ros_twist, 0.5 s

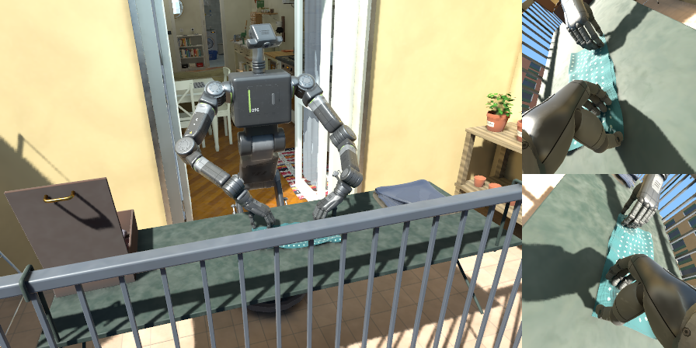R 480 -112 766, 0 0 -100, 23 97 0, 47, tips 15 16 124, 21 80 124, 4 76 125, -12 74 122, -27 76 109. L 512 160 766, 0 0 -100, -10 100 0, 49, tips 15 -14 124, 20 -82 123, 4 -75 125, -12 -75 122, -28 -76 109. Base. Camera 1791 -346 1623, -89 17 -42, 20 98 -4

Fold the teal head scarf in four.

right_twist: {linear: {x: -0.004, y: -0.013, z: -0.002}, angular: {x: 0.00, y: 0.00, z: 0.00}}
right_gripper: {position: 0.006}
right_thumb: {thumb_x: 0.003, thumb_y: 0.048, thumb_z: -0.009}
right_index: {index_x: 0.000, index_y: -0.023, index_z: -0.003}
right_middle: {middle_x: 0.000, middle_y: -0.019, middle_z: -0.004}
right_ring: {ring_x: 0.000, ring_y: -0.010, ring_z: 0.000}
right_little: {little_x: 0.000, little_y: -0.010, little_z: 0.000}
left_twist: {linear: {x: -0.001, y: 0.012, z: -0.006}, angular: {x: 0.00, y: 0.00, z: 0.00}}
left_gripper: {position: 0.005}
left_thumb: {thumb_x: 0.003, thumb_y: -0.049, thumb_z: -0.009}
left_index: {index_x: 0.000, index_y: 0.032, index_z: -0.001}
left_middle: {middle_x: 0.000, middle_y: 0.017, middle_z: -0.003}
left_ring: {ring_x: 0.000, ring_y: 0.011, ring_z: 0.000}
left_little: {little_x: 0.000, little_y: 0.012, little_z: 0.000}
cmd_vel: {linear: {x: 0.000, y: 0.000}, angular: {z: 0.000}}
